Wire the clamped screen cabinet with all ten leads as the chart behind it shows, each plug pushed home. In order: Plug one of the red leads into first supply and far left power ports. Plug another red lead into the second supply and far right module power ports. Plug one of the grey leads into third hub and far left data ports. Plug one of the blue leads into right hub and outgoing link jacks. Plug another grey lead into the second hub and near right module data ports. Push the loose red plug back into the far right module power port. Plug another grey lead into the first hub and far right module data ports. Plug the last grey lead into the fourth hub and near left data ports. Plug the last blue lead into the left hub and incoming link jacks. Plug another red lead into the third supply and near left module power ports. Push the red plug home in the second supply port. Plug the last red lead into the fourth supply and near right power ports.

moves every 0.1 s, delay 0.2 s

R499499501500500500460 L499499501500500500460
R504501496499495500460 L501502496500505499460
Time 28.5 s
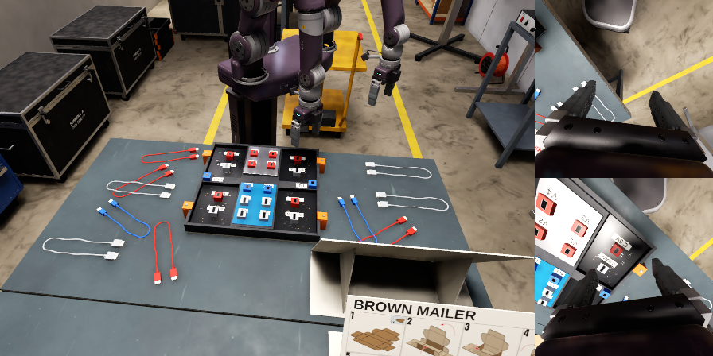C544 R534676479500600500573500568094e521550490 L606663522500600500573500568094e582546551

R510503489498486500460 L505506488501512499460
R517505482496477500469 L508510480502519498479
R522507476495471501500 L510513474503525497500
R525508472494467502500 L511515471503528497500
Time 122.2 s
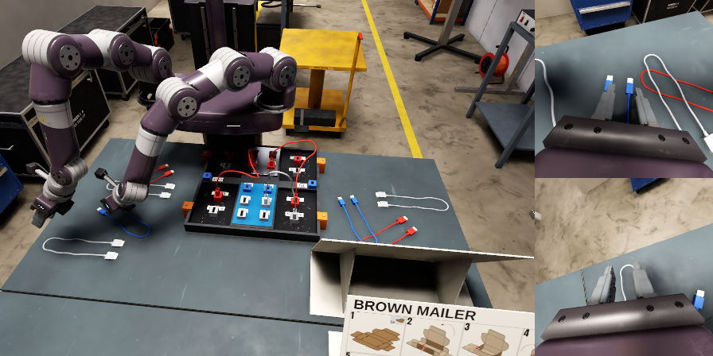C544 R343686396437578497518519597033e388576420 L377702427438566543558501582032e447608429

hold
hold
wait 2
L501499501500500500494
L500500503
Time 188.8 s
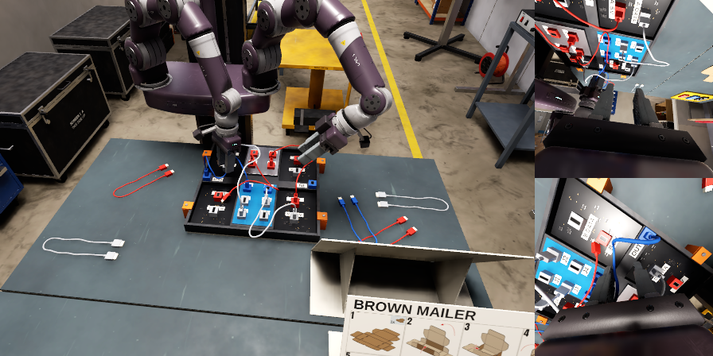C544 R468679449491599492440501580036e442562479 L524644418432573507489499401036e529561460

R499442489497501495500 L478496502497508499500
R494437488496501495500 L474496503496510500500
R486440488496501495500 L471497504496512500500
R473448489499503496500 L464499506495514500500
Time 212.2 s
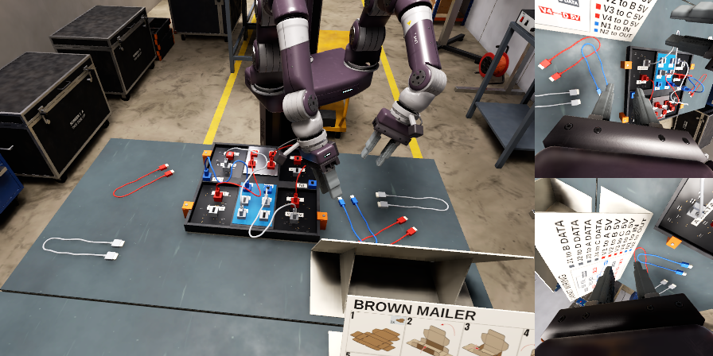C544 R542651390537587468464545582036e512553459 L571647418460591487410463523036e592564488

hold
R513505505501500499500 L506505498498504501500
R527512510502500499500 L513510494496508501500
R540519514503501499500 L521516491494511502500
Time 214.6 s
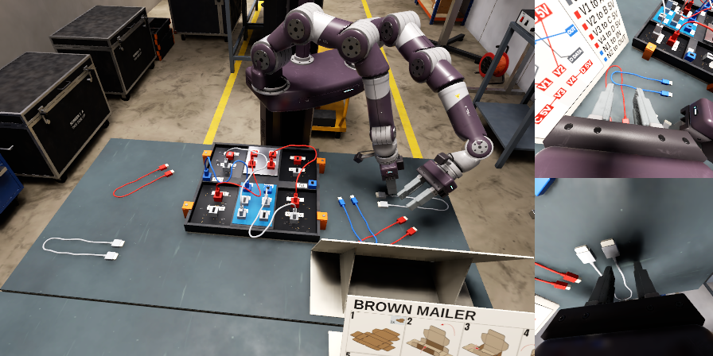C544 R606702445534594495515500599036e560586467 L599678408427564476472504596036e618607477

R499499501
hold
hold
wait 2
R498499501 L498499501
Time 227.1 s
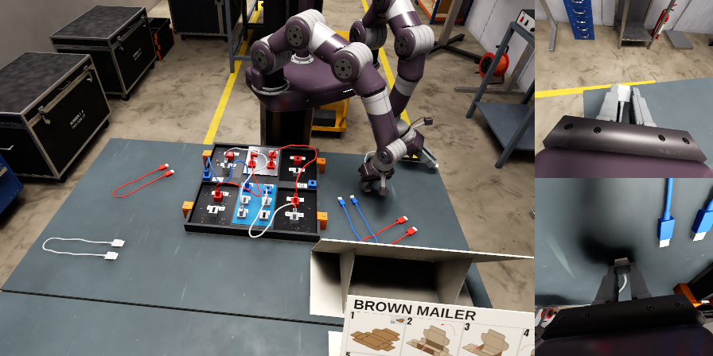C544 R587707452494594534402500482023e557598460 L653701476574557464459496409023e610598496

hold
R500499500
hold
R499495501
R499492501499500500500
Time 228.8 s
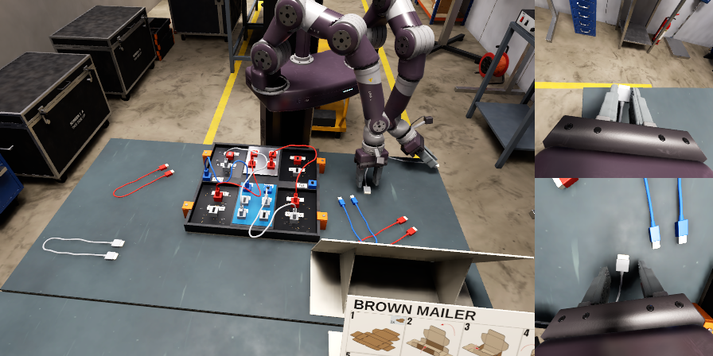C544 R587703451504598479402501482050e554586479 L654701477574557464466486407023e611599497

R499497500487501498500
R499497500485501498500 L500499501501500500500
R499497500483500497500e490514521 L500499501501501499500
R499497500481500496500e496513519 L500499501502502499500
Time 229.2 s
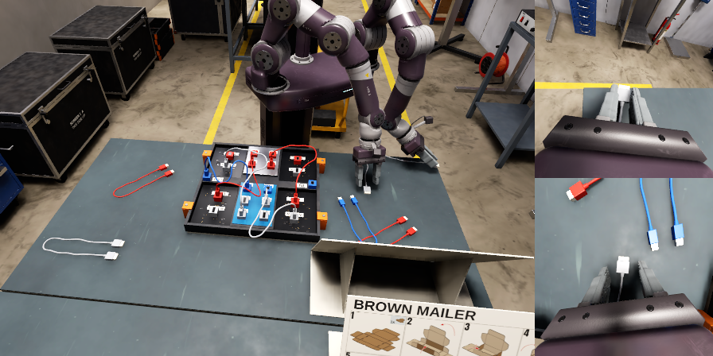C544 R587702451507592461402500483050e548591488 L654701477574557464466486407023e611598497

R500497501478500496500 L499499501503503498500
R500497501476500496500e510517520 L499499500504503498500
R500497501479500495500 L499499500504503498500
R501498502484500496500e511513512 L499499500503503499500
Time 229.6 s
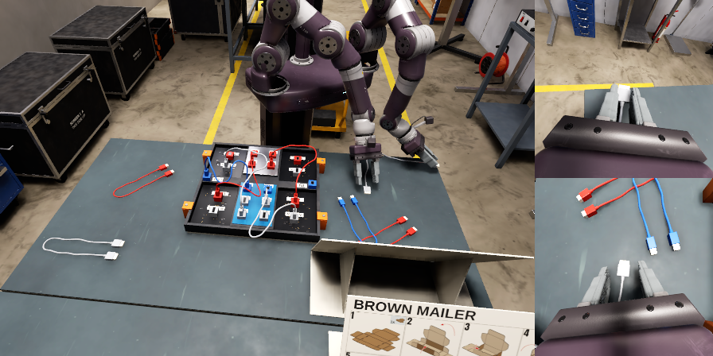C544 R587702451511575435402499482050e548597496 L654701477574557464462491408023e611598497

R499499502491500498500
hold
R498499500
hold
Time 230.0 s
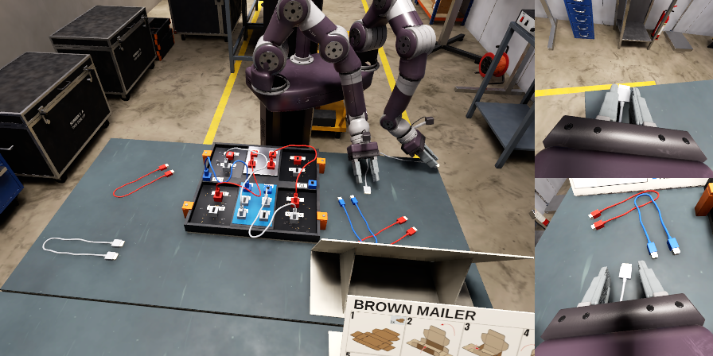C544 R587701451514564425402500482050e551601499 L654701477573557463459494409023e611598497

hold
hold
R499500500500502500496
R499502498500505500500e510503499
R499503497500507500500e514504498
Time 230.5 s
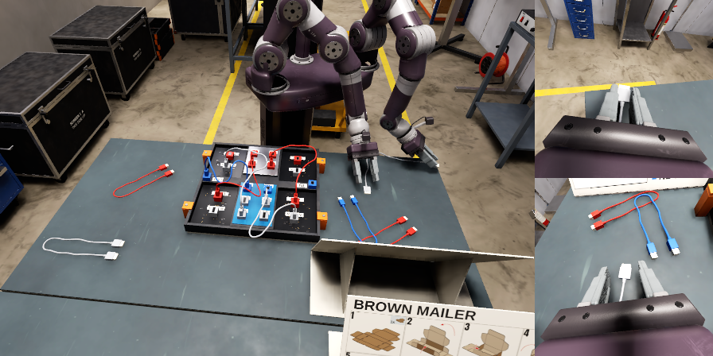C544 R587701451514564425402500482050e551601499 L654701477573557463459494409023e611598497

R500503496500508500500
R500503496500508500500
R499503498500506500500
R499504499
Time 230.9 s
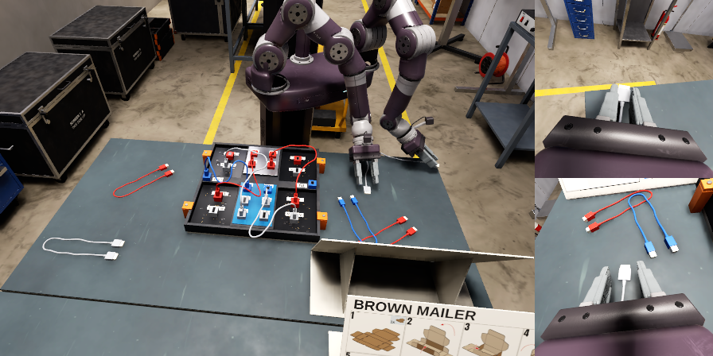C544 R587703449506564424400500493046e556603498 L654701477573557463459494409023e611598497

R498504500
R499504500
R499504501
R499504501
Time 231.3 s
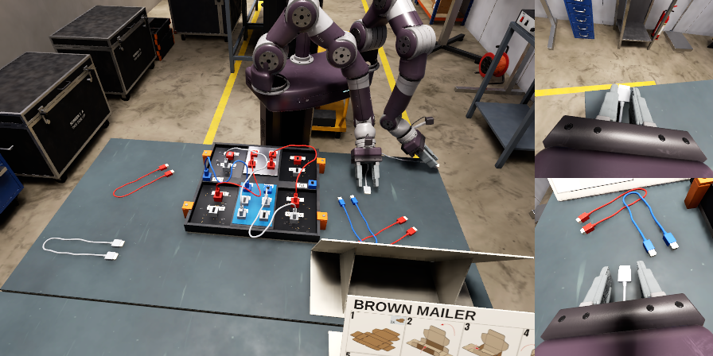C544 R587705449502564423400500497046e557605498 L654701477573557463459494409023e611598497

R499503501
R499503501
R499503501
R499503500
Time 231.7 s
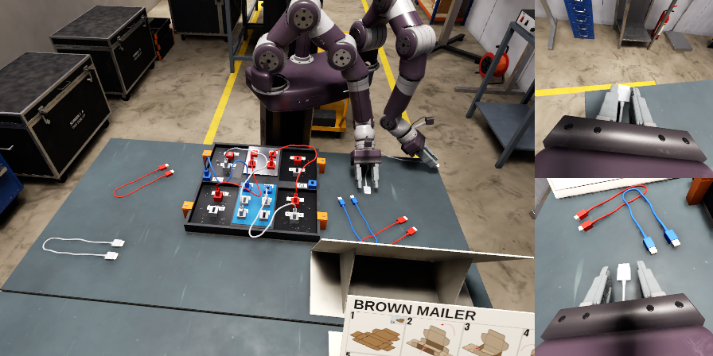C544 R587707449502564423400500497046e558606498 L654701477573557463459494409023e611598497

R499499500
hold
hold
hold
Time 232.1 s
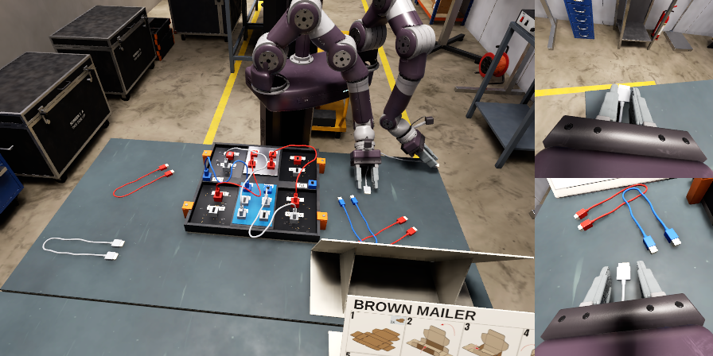C544 R587707449502564423400500497046e558607498 L654701477573557463459494409023e611598497

hold
hold
R499499501500500500460
R499499501500500500460
R499499500499500500469
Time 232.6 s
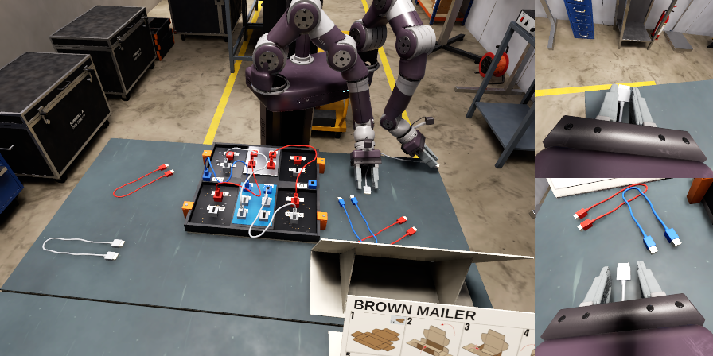C544 R587707449502564424400500497031e558607498 L654701477573557463459494409023e611598497

hold
hold
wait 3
R499491501
R499484500 L498498499500500501500
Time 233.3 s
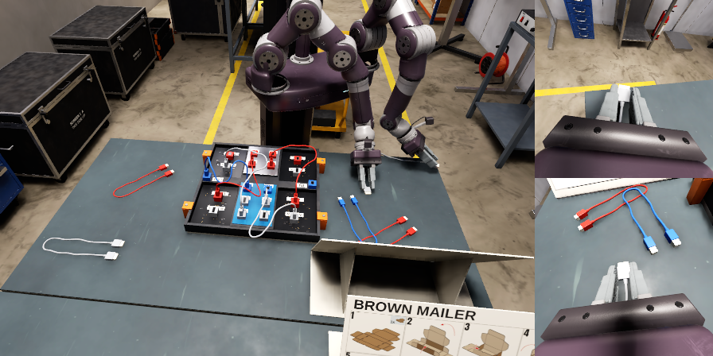C544 R587707449502564423400500497023e558607498 L654701477573557463459494409023e611598497

R500482492500499499500 L496496491500502507500
R501482483500498499500 L493492481500504515500
R503477474500496498500 L488484476502507521500
R505471469499495497500 L483476475503509524500
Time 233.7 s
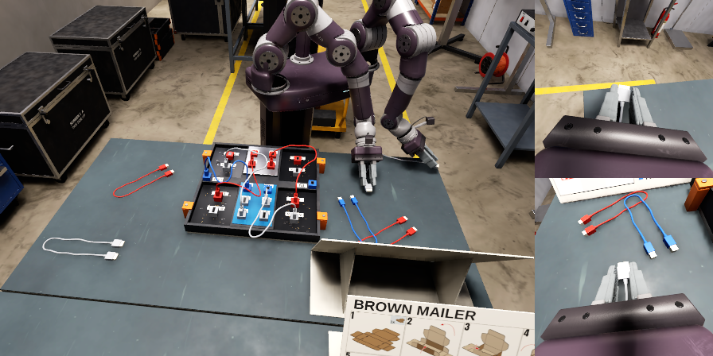C544 R588701446504564423400501495023e556601496 L653700474568562462458491410023e613593498

R507466467498495495500 L479467480505510524500
R509462467498495494500 L476461486507510522500
R512456465498494494500 L474456492508508520500
R512453465497493494500 L473454496509504518500
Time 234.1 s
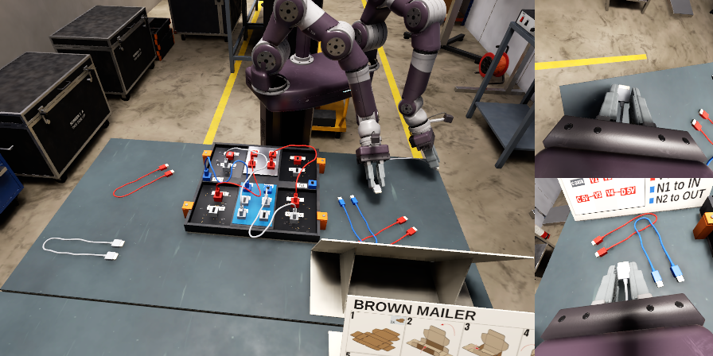C544 R591689433513563423401506488023e549591488 L646690465540582459452481414023e613572505

R509454466497492494500e482474487 L475456502510495516500e482468524
R505455468498491495500 L478461506509487514500
R500461473499491497500 L479471506508480511500
R497466477499492499500 L478482505507476511500
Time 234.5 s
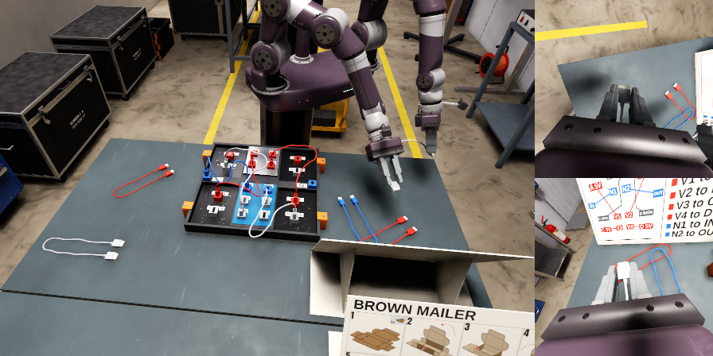C544 R596670418527559424404514477023e541580483 L636671464518594470458480411023e606557515

R495470480500492500500 L480490503505472510500
R494473483500493500500 L481494500503470509500
R492472485500493500500 L482495498501468508500
R491472487500493501500 L483495496500468507500
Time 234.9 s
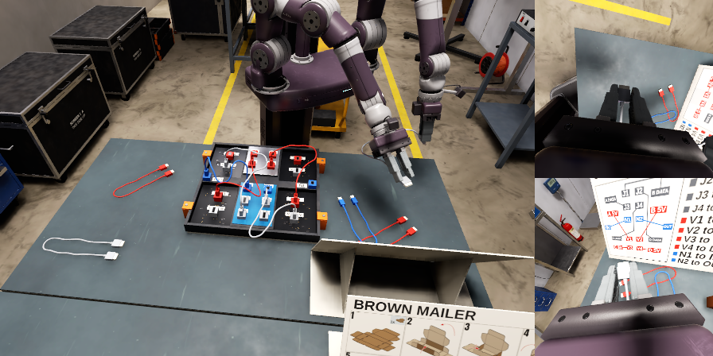C544 R595656408537559428408515465023e533573481 L628665465512598483496484401023e602554515

R491476490500494501500 L485495495499472506500
R492481492499496501500 L488496496499478504500
R495489495 L493498498500487503500
R498496499
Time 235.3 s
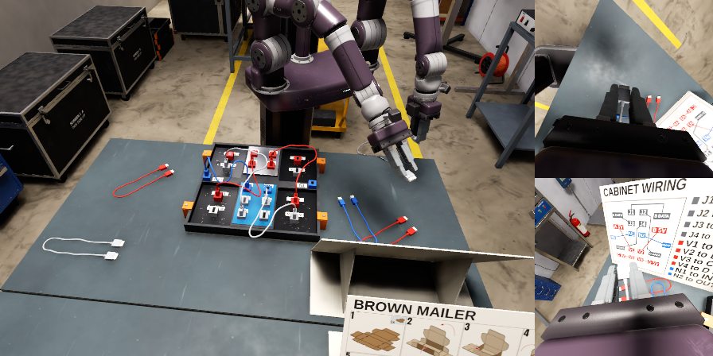C544 R592646403543559432411514456023e527568481 L621663463509599488540485409023e600553514

R500499501500500500500
hold
R499499501
hold
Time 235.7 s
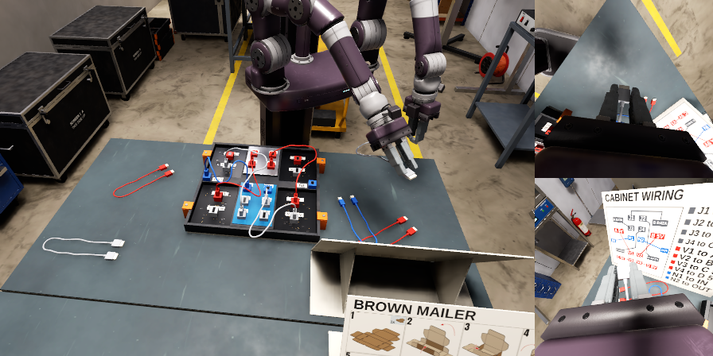C544 R591644402544559432412514455023e527568481 L620663463508599489547486413023e600554514

hold
hold
B498495491
B493485475
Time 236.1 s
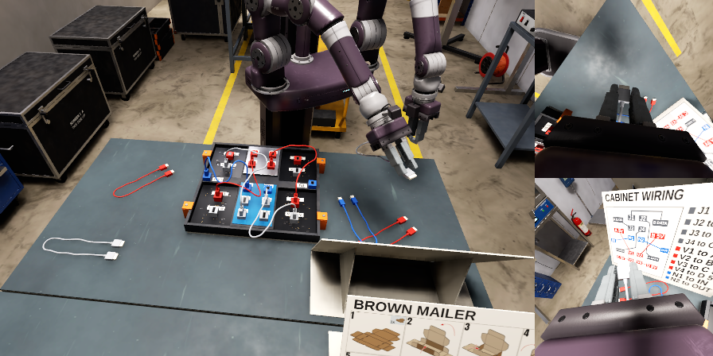C544 R591644402544559432412514455023e527568481 L620663463508599489547486413023e600554514

B487476458
L493497500 B483469445
B481465439
B482465439
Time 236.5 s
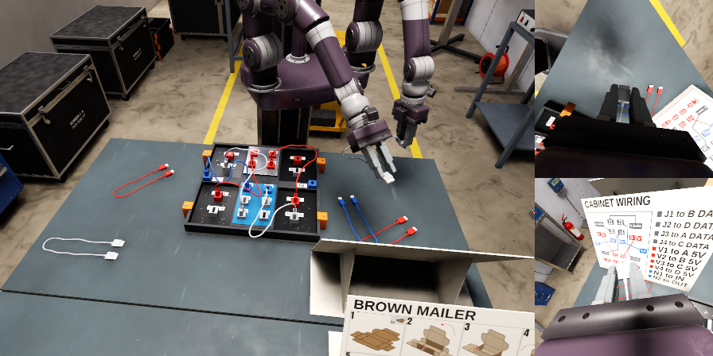C544 R565644398536559428407514466023e510568484 L601663455507599488537486408023e586553508

B485471448
B489479462
B494490481
hold
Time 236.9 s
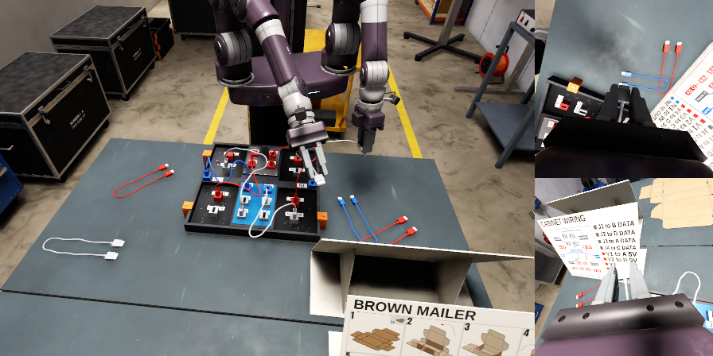C544 R528644396525559423403515480023e488568490 L572663447506599487522486403023e567554501

hold
hold
hold
hold
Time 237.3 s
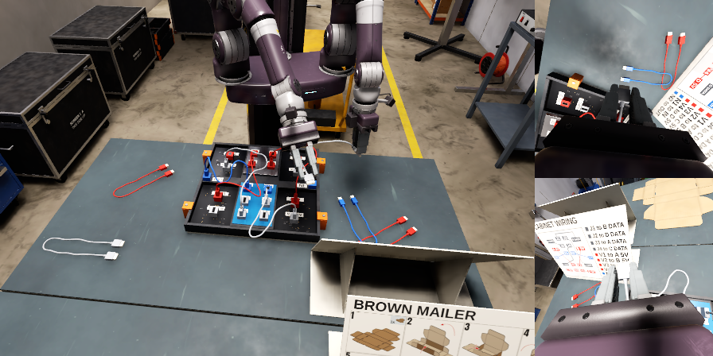C544 R528644396523559423403514481023e487568490 L572663447505599487521486403023e566554501

hold
hold
hold
hold
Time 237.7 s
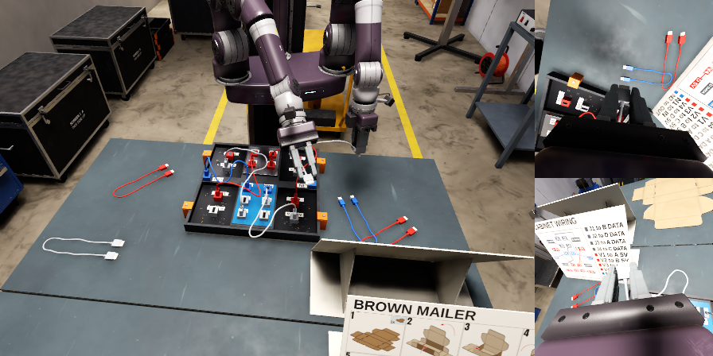C544 R527644397524559423403514481023e487568490 L572663447505599487521486403023e566554502

hold
hold
R495497500501499500500 L495500499499492501500
R489496499502499501500 L490500496497483503500
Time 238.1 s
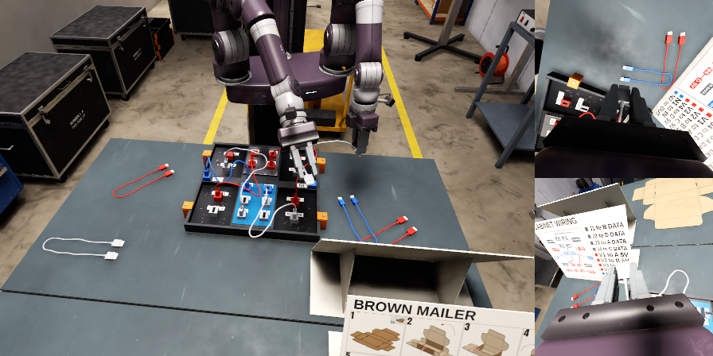C544 R527644396524559423403514481023e487568490 L572663447505599487521486403023e566554501

R483495497504499502500 L485500493496476505500
R479495497505499502500 L483500490495471506500
R476496498506499503500 L482499487493470507500
R474497499506499503500 L481497484491470508500
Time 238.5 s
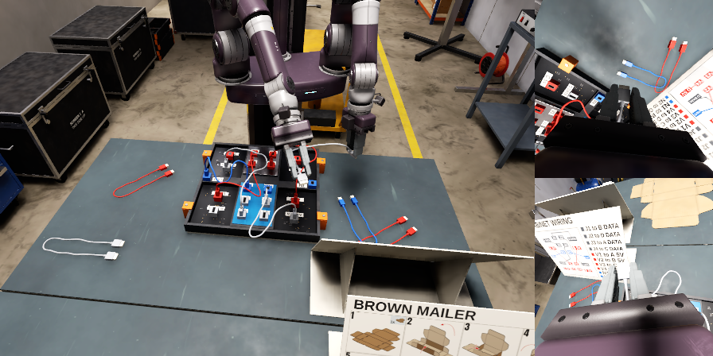C544 R521642395524564427403513480023e484565489 L566663444504599483553484417023e564554500

R470499501507499502500 L481493478489471509500
R467500502507500502500 L480489473487474510500
R462499503508501502500 L477483466484479511500
R457499505510502502500 L474477459480484511500
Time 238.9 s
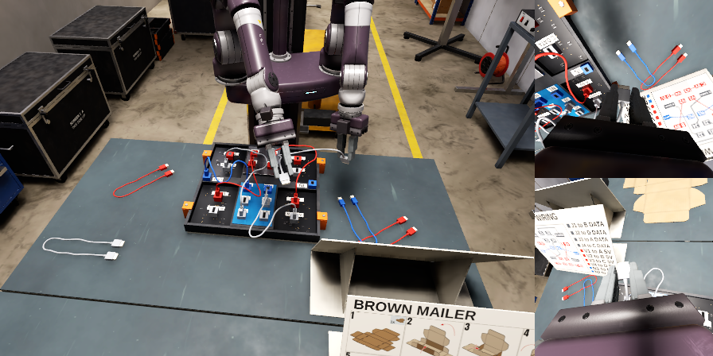C544 R509642395523571433403512480023e480559488 L558661434502595470584482449023e561555500

R453498507511503502500 L468472454478491511500
R449498509512505501500 L463469453476499511500
R446498512513508500500e483485495 L457469456477507511500e497507502
R444498514513511499500 L453473461478514509500
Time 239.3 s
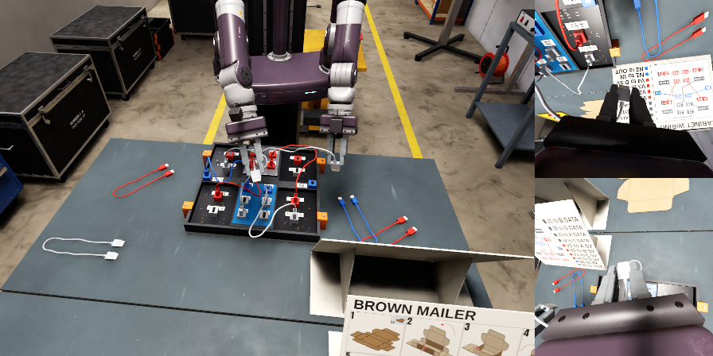C544 R489641397519581444402513485023e474551484 L545651415494582443593484468023e558558501

R442497515515516496500 L451485468482519507500
R444500516517521493500 L450501478487524507500
R452508519518524491500 L459509486491524505500
R462516523519526489500 L470512493495523504500
